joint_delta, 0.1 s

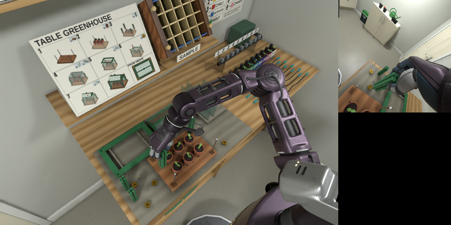R joints 119 26 -106 105 127 -46 -23, 419 63 285, 1 0 -100, 0 100 0, 17, tips 12 24 104, 20 53 105, 5 54 105, -8 35 48, -18 34 44. Torso joints 698. Base. Camera 173 251 926, 46 -40 -80, -64 -77 2

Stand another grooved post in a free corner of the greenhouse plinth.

R515599498555515461462485t501514496i500492497m500494498r500500500l500500500 B500500500
